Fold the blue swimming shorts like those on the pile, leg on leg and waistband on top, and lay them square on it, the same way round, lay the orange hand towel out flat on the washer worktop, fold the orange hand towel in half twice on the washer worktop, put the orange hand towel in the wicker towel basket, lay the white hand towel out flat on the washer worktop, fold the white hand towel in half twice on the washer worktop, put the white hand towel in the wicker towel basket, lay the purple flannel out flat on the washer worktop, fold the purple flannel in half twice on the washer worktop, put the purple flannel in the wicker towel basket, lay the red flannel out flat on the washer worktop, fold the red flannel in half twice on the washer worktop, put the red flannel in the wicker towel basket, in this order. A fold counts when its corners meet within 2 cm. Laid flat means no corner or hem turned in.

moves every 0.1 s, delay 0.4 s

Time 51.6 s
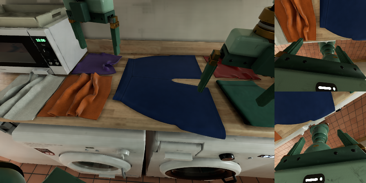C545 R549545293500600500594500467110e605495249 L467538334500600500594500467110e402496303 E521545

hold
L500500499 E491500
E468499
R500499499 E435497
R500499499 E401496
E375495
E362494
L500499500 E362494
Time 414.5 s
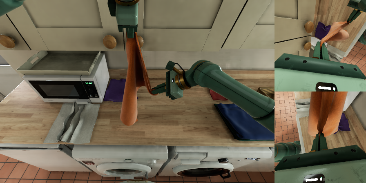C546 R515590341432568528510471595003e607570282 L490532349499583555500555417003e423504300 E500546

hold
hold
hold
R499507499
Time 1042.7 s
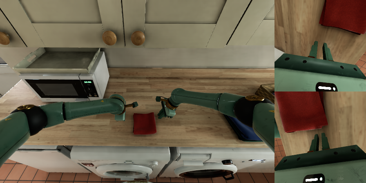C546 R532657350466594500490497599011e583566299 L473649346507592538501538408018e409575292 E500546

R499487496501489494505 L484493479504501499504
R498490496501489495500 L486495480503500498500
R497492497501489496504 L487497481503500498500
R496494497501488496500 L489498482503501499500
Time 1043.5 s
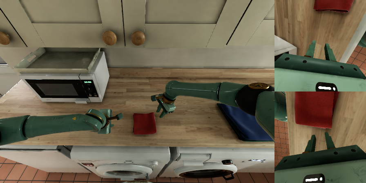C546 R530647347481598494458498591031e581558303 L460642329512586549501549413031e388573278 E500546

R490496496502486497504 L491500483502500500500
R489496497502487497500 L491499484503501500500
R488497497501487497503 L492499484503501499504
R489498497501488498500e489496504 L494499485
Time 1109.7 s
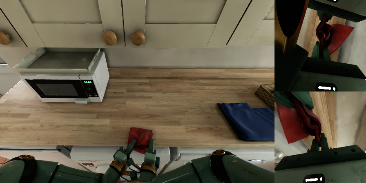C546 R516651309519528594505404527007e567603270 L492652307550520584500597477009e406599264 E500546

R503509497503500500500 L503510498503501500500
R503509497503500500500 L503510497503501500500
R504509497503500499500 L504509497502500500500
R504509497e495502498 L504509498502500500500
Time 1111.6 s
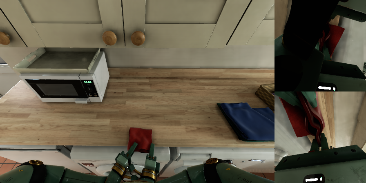C546 R518660307522519596504402519007e562607265 L495660306551513585500599485009e414604261 E500546

R500505488499490500500
R500505489498490500500
R501505491498490500500
R501505491499490500503
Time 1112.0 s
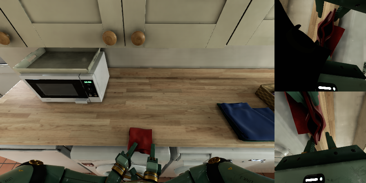C546 R519661303513520597502402520035e566606266 L495660306551513585500599485009e414604261 E500546

R500505492499489500500
R500506493499489500500e510497502
R500506495499490500500e512498499
R500507495499490500496e510498499
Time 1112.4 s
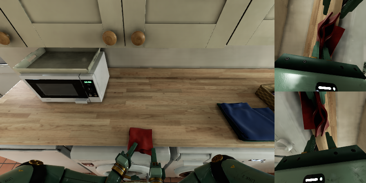C546 R519663299500522597499403522035e568605268 L495660306551513585500599485009e414604261 E500546

R499507496500489500500e509498501
R499508496500489500500e508498501
R499508497500489500500e507498500
R499508498500489500495e506497500
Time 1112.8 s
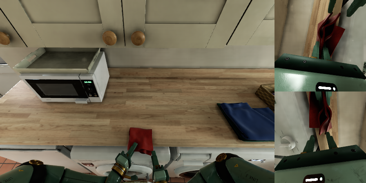C546 R519666296483524596496403524034e573603269 L495660306551513585500599485009e413604261 E500546

R498508500501490500500e505498500
R497509501501490500500e503500499
R496509501501491501500e501500500
R496507502501492501497e500500501
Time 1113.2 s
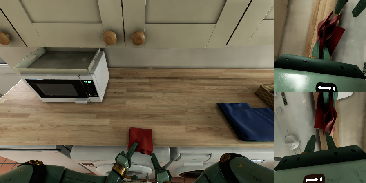C546 R518669295468524592492403522029e576603269 L495660306551513585500599485009e414604261 E500546

R497505502501494500500
R498503502501496500500
R498502501500497500500e501500498
Re502500498
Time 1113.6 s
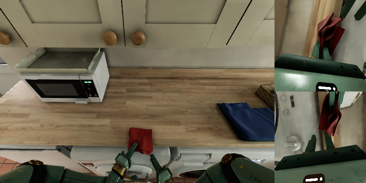C546 R517673296456521587490402519026e577603268 L495660306551513585500599485009e413604261 E500546

R501500499
hold
hold
R500501499501500501500
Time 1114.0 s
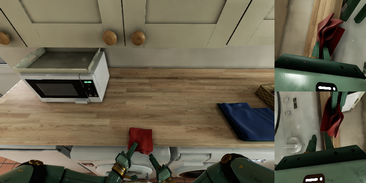C546 R516674296452521585489402518026e577603268 L495660306551513585500599485009e414604261 E500546

R499503498502500501497
R499504497502500501500e498507488
R499505496502500501497e499507486
R501504497503501502500e498506488
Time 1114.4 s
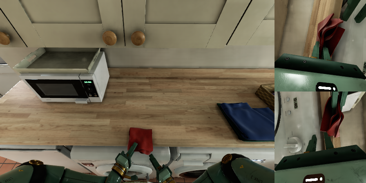C546 R516674296452520585490402518026e577603268 L495660306551513585500599485009e414604261 E500546

R500502499503500502500e497505491
R498501502502500501500e498503493
R497499504502500501500e498502495
R496499504e497502496
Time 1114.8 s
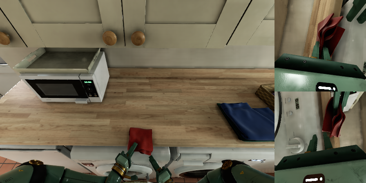C546 R516676295452516586492401514022e575606263 L495660306551513585500599485009e413604261 E500546

R496499505502500501500e497502497
R496500506e497502498
R496500505e499501499
R497499505
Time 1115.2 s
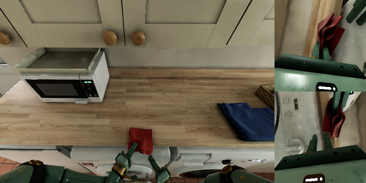C546 R515676296451513586494401511022e574607260 L495660306551513585500599485009e414604261 E500546

R497498505
R497498506
R496498507500500500503 L500500500
R496497508
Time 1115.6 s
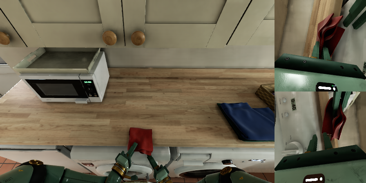C546 R513676299451511587494401510022e574607260 L495660306551513585500599485009e413604261 E500546

R496497509500500501504
R495495511501500501500
R495496511
R495496511
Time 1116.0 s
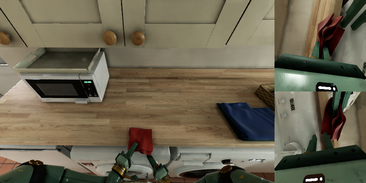C546 R512675300452512587494401510025e574607261 L495660306551513585500599485009e413604261 E500546

R495495512
hold
hold
R496494510504499501500
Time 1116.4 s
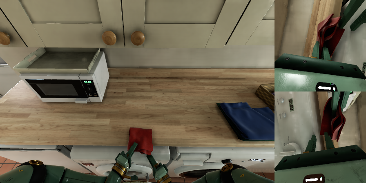C546 R512675300452513587494401511029e574606262 L495660306551513585500599485009e413604261 E500546

R497492509505499501497
R497491508
R497491508505500501500
R497491508505500502495
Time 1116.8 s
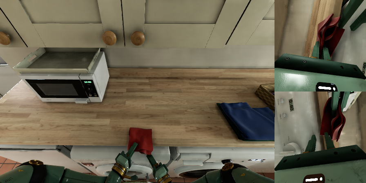C546 R512675300452514587494401512030e575606262 L495660306551513585500599485009e413604261 E500546

R497491508
hold
R501498499501500500500
R501499499
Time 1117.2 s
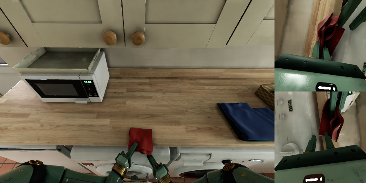C546 R512672301451510587495400509024e575606263 L495660306551513585500599485009e413604261 E500546

hold
hold
R500499498
R500497497500500500497
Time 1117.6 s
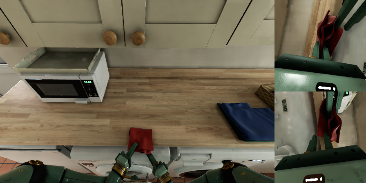C546 R512671301451509587495400507024e575606263 L495660306551513585500599485009e413604261 E500546

R500495496
R500494496500501501497
R501494495
R501494495
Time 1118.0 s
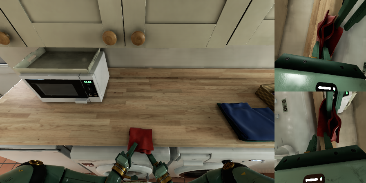C546 R512671301451509587495400507021e576606262 L495660306551513585500599485009e414604261 E500546

R500493496
R500493497500500500497
R500493497
R500493498
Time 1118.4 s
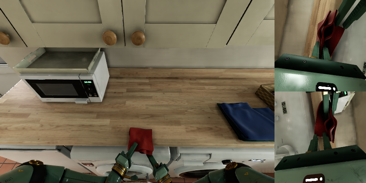C546 R512668299452508587496400507018e578605262 L495660306551513585500599485009e414604261 E500546

R500494499
R500494500
R500495500
R500497500
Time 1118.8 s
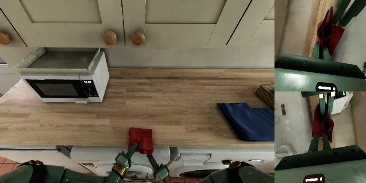C546 R512665298452509587496400508015e581604263 L495660306551513585500599485009e414604261 E500546

hold
hold
hold
R500501499 L500499500
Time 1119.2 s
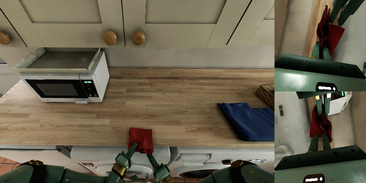C546 R512663298452508587496400507015e582603263 L495660306551513585500599485009e414604261 E500546

R500502499500501500497
R500504499500502499500 L500499501
R500505499499502499500 L500498501499500500500
R499505499499502500500 L500498502
R499505499499502500496 L500499502499499500500
R499505499498503499500 L500500503499499500500
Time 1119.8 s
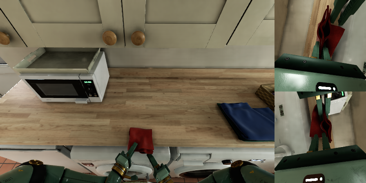C546 R512664298452508588496400507012e581604262 L495660306551513585500599485009e413604261 E500546

R499505499498503499500 L500500504499499500500
R498504499499503499500 L500500506499499500500
R498504499499504499494 L500500506498499500500
R498504499498504499500 L500500506499499500500
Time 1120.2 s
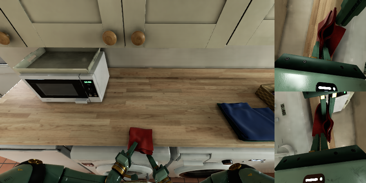C546 R512666297455510589496401509006e579605261 L495660307551515585500599483009e413604261 E500546

R498503499498504500500 L500500506500498500500
R498503499499504500500 L500500505500498501500
R498502499499503500500e493502499 L500500504
R498501500499502499500 L500500503499499500500
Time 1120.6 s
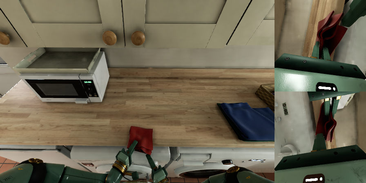C546 R511668297460512591495401511000e577607259 L495660309550516585500598481009e413603262 E500546

R499501501499502499500 L500500502
L500500501500499500500
hold
hold
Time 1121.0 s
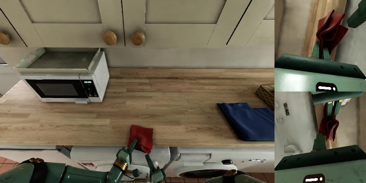C546 R510670297465515592495401514000e575608258 L495660312548516586500598481009e414603262 E500546

hold
R498499501500501500518
R497499502500503500529
R496500503501504501500
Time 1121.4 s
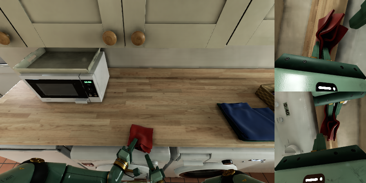C546 R510670297466515593494401514000e574608258 L495660312547516587500598481009e414604262 E500546

R495500504501503501503
R496499506
R497499508501501500500
R498499508501501500500
